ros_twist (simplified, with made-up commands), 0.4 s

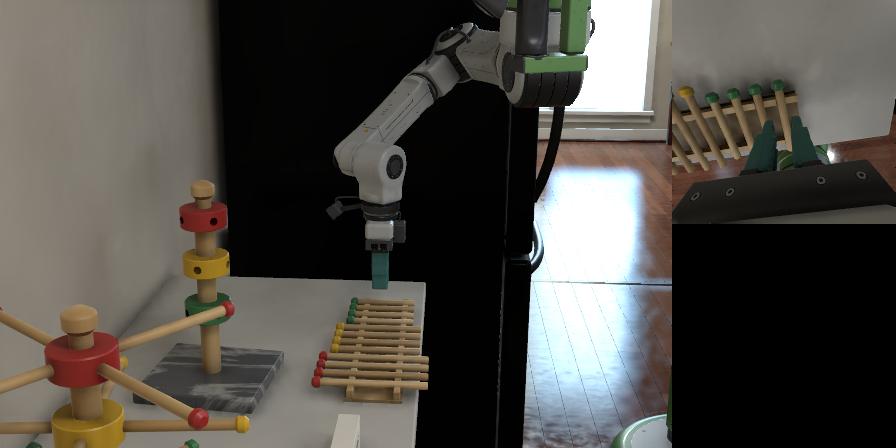R 544 -201 66, 0 0 -100, -33 -94 0, 22. Base. Camera 1017 1441 671, -22 -93 -28, -97 23 -1

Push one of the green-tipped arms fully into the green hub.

twist: {linear: {x: 0.001, y: -0.002, z: -0.076}, angular: {x: 0.00, y: 0.00, z: 0.00}}
gripper: {position: 0.022}
cmd_vel: {linear: {x: 0.000, y: 0.000}, angular: {z: 0.000}}
